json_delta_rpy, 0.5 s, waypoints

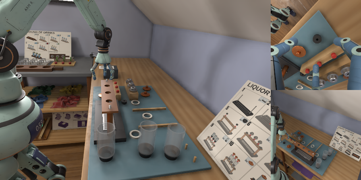R 351 318 103, -1 -1 -100, 95 32 -1, 92, tips 0 -54 147, 46 27 146, -47 27 147. Base. Camera 328 -634 449, 21 89 -41, 98 -20 7

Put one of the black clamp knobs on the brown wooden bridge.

{"arm": {"position": {"x": 0.0, "y": 5.4, "z": -48.2}, "rotation": {"roll": 0.5, "pitch": -0.2, "yaw": 1.1}, "thumb": {"thumb_x": 0.0, "thumb_y": -0.3, "thumb_z": -0.2}, "index": {"index_x": 0.2, "index_y": 0.2, "index_z": 0.0}, "middle": {"middle_x": -0.5, "middle_y": -0.2, "middle_z": 0.0}}, "base": {"forward": -0.1, "left": 0.0, "turn_left": 0.0}}
